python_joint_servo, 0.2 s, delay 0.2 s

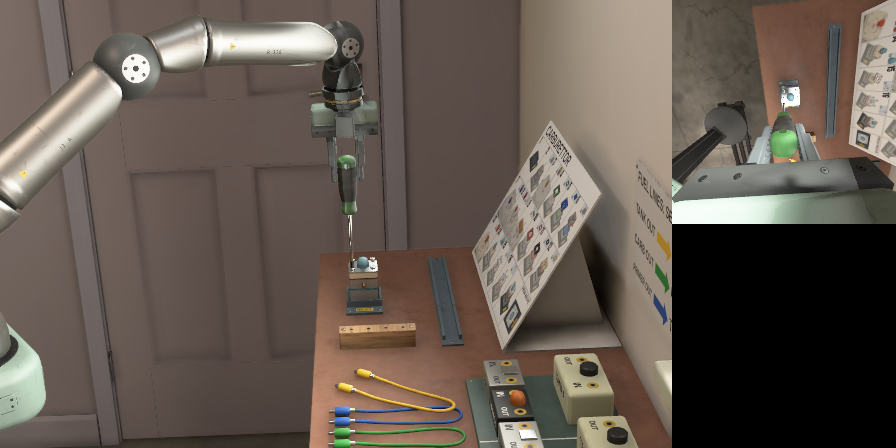R joints 1 49 -9 50 7 81 117, 710 -51 250, 0 0 -100, 82 -57 0, 32. Torso joints 578. Base. Camera -308 -1557 845, 51 78 -35, 82 -56 -5
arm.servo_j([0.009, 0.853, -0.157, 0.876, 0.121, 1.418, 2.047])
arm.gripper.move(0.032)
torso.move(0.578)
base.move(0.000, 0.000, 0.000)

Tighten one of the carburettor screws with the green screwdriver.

arm.servo_j([0.037, 0.848, -0.092, 0.863, 0.072, 1.432, 1.804])
arm.gripper.move(0.026)
